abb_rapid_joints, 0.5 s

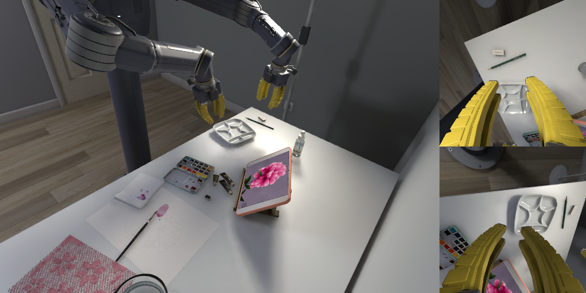R joints 81 32 -108 110 87 -67 -51, 533 -69 125, 13 25 -96, 42 86 28, 27. L joints 76 20 -87 67 117 -109 -33, 676 144 142, -13 6 -99, 89 -43 -14, 51. Camera 925 -829 637, -34 72 -61, 88 47 6
T_ROB_R: MoveAbsJ [81.5,31.8,-107.6,110.5,87.0,-66.8,-50.6], vmax, fine, tool0;
T_ROB_R: g_MoveTo 27.3;
T_ROB_L: MoveAbsJ [75.6,20.1,-87.5,67.4,116.7,-109.5,-33.1], vmax, fine, tool0;
T_ROB_L: g_MoveTo 50.7;

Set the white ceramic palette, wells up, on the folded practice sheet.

T_ROB_R: MoveAbsJ [81.7,31.9,-107.6,110.5,87.6,-66.9,-50.9], vmax, fine, tool0;
T_ROB_R: g_MoveTo 26.4;
T_ROB_L: g_MoveTo 50.1;
